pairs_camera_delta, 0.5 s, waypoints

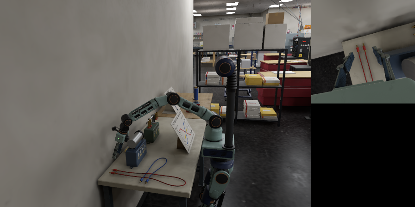R -281 362 1734, -30 89 36, 27 -28 92, 71. Base. Camera 1819, -4 -96 -27

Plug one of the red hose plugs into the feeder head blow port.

position x=-11 y=+85 z=+28 rotation rx=+0.0 ry=-0.4 rz=+0.5 grip=-41 | base forward=+0 left=+0 turn_left=+0.0
